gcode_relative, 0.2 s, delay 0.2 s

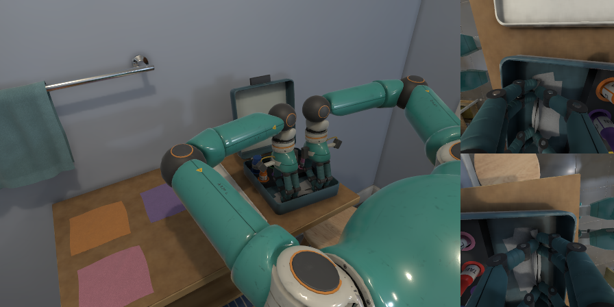R 410 -152 25, -15 2 -99, -97 17 15, 0, tips 0 -6 143, 12 7 145, -12 6 145. L 430 -48 25, -15 2 -99, 97 -18 -15, 0, tips 0 5 143, 12 -8 145, -12 -8 145. Camera -40 427 593, 71 -45 -54, -56 -83 -5

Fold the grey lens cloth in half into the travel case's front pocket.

T1 G91 G1 X2.1 Y-0.5 Z-0.1
T1 M100 (thumb) 0.0 -1.5 1.3
T1 M100 (index) 0.0 1.0 1.1
T2 G91 G1 X2.1 Y-0.6 Z-0.1
T2 M100 (thumb) 0.0 2.9 0.9
T2 M100 (index) 0.0 -0.9 0.8
